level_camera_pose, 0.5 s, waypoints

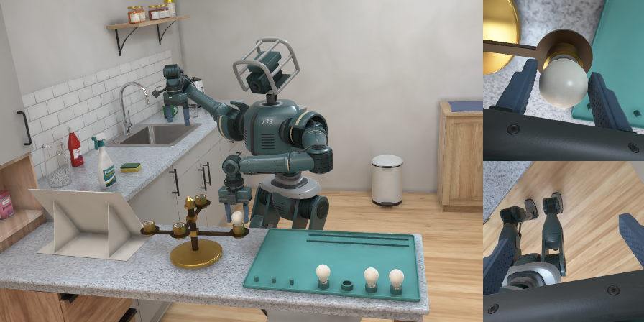R -311 483 2051, 0 100 0, -69 0 72, 110. L -79 762 1628, 0 100 0, 95 0 -31, 53. Base. Camera 920, -3 32 95, 100 9 0
R422621763500600500431500572110 L480691657500600500595500469053 B500500500

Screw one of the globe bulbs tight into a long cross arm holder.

L480691657500600501570500571053
